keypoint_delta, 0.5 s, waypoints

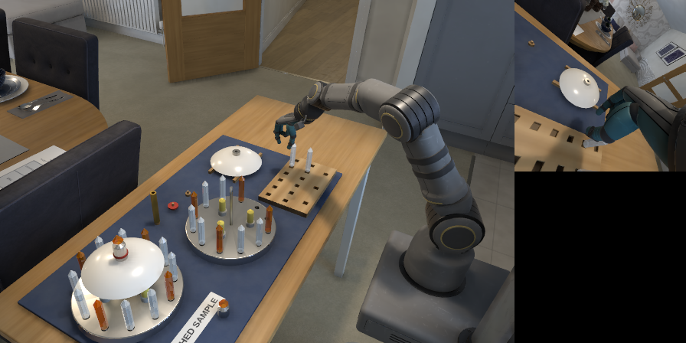R 107 646 1039, 0 100 0, -70 0 71, 15, tips 12 20 104, 13 59 105, 5 36 62. Base. Camera 1607, 2 59 81, 100 -4 0

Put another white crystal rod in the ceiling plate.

R536543543501500501502500501t500500500i500499500m500500500 B500500500
